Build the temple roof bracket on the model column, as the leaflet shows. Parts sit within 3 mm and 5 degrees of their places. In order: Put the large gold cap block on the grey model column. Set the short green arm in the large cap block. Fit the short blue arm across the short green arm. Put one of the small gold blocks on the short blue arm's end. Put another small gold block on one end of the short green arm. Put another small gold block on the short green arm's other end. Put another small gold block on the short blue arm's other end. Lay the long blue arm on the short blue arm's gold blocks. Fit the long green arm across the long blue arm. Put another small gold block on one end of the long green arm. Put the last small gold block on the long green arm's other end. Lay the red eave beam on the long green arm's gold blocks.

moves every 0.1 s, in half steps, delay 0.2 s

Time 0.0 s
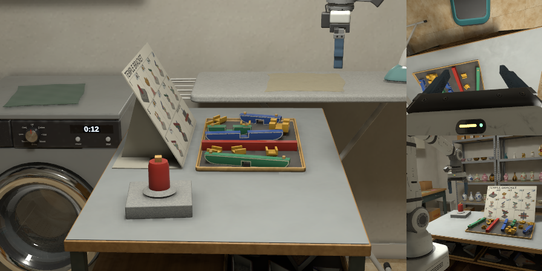C518 R581590664500600500480500402110e669503649

hold
R500494500
R500480500e500482500
R500464500e500464500
R500454500e500456500
R500454500e500458500
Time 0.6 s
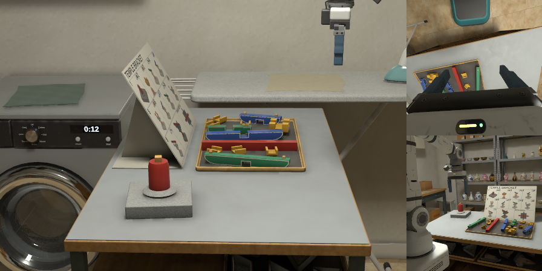C518 R581587664500600500480500402110e669501649

R500460500e500458500
R500476500e497466500
hold
hold
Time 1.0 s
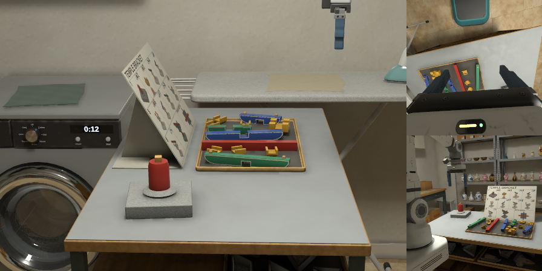C518 R581577664500600500480500402110e669492649

hold
hold
hold
B502500502
B511500508
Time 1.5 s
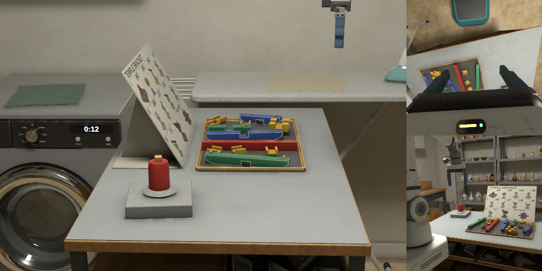C518 R581577664500600500480500402110e669490649

B522500517
B532501528
R496502499 B537501536
B539501540
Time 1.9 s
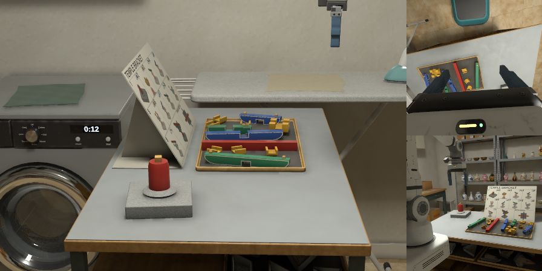C518 R577577664499600500480500402110e664490649

B535502539
R499500499 B526502532
B513502521
hold
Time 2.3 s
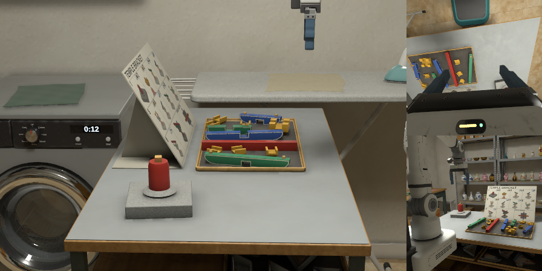C518 R560577658500600500488500401110e649490651

hold
hold
hold
R500514518500500500460 B500500500
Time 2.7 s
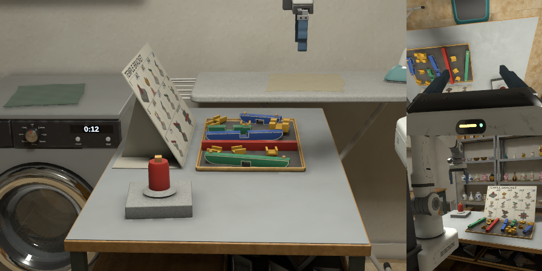C518 R557577656500600500491500400110e645490651

R501528538500502500460
R497542557500504500460
R497552570
R499558577500502500466
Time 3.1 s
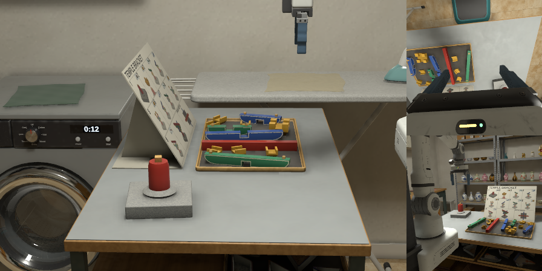C518 R557580660500600500491500400110e644490651

R499560579500504500500
R497562581
R497562581503502500500
R497562581503504500500
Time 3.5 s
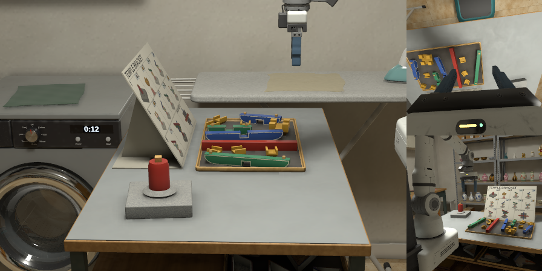C518 R556592676500600499488499401073e636491654

R497562581501504501500
R497562581501504501500
R499562582
R497562581500502500500
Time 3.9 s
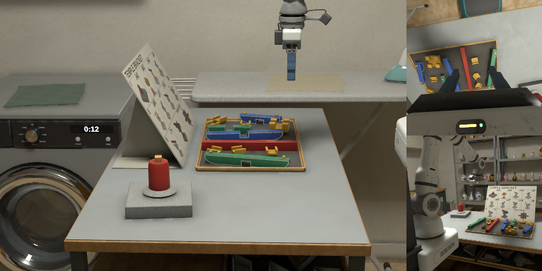C518 R556606693500600500486500401066e625494662

R497562581500504500500
R497562581
R499562579503504500500
R496562580
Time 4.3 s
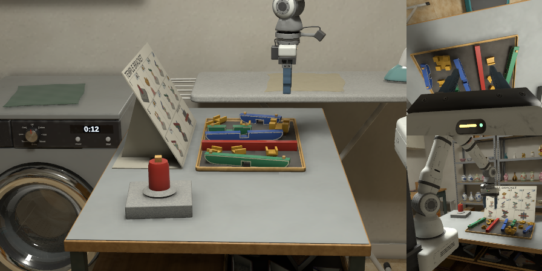C518 R556620711500600499484499401066e614499673

R497562578501502501500
R498560571500504500500
R499554564
R497546554
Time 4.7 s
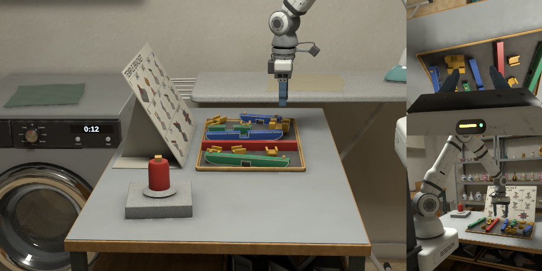C518 R555634728500600500482500402066e605508687

R500540543501502501500
R500532527
R501526514
R499514504
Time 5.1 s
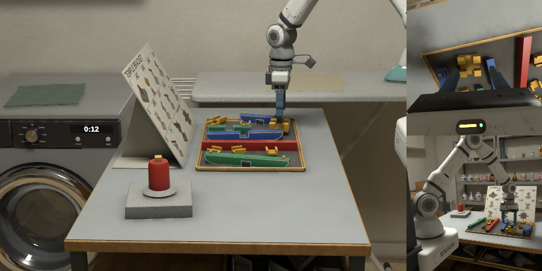C518 R555644740500600500480500402066e600516697

R499504501
hold
hold
R500516500
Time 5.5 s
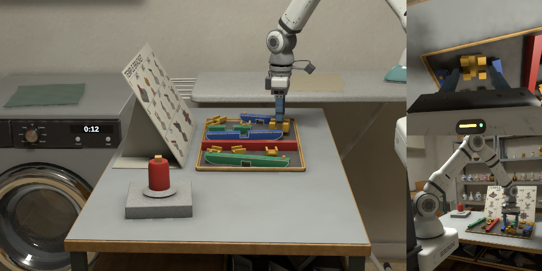C518 R555648742500600500479500402066e599519700

R499532501
R499538501
R500534500500502500500
R501524499
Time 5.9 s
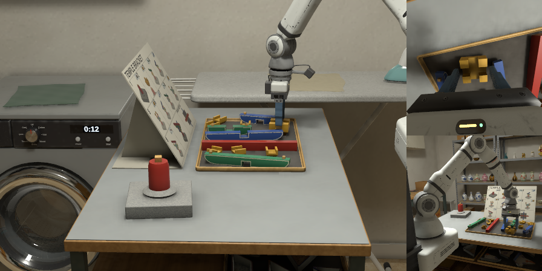C518 R555652743500600500479500402066e597521701

R500516500
R500508500
R500504500
hold
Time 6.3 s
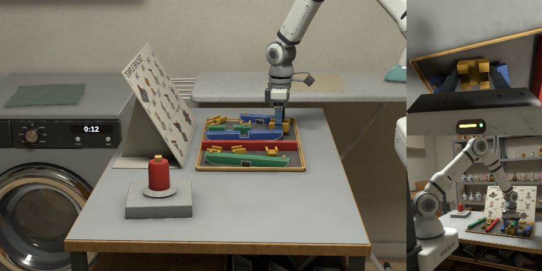C518 R555657743500600500478500402066e595524703

hold
R500498500500500500486
hold
hold
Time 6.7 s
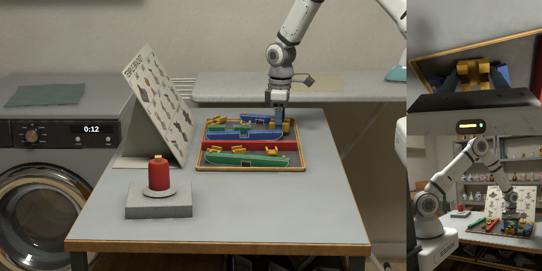C518 R555658742500600500479500402066e595524703

R500500500
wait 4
R500476500
R499450499
R492434488500498500500
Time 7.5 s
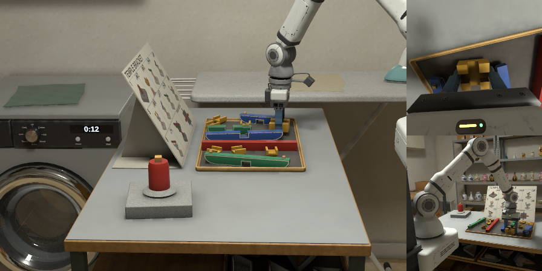C518 R555658742500600500479500402058e595524703

R483432471
R466444448499498499500
R455458427499496499500
R447468418500496500500
